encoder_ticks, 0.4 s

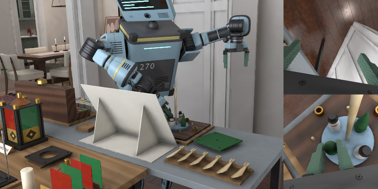R joints -56 145 51 99 137 -29 115, 493 -93 76, -1 62 -79, 100 2 0, 23. L joints 146 61 -111 109 -73 93 -140, 450 330 281, 0 0 -100, 11 99 0, 110. Torso joints 439. Base. Camera 1871 -739 551, -91 33 -24, 35 93 -4
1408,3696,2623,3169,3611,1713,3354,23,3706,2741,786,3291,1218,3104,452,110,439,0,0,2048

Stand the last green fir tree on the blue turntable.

1407,3693,2622,3168,3610,1713,3351,0,3707,2741,787,3291,1219,3104,453,110,439,0,0,2048
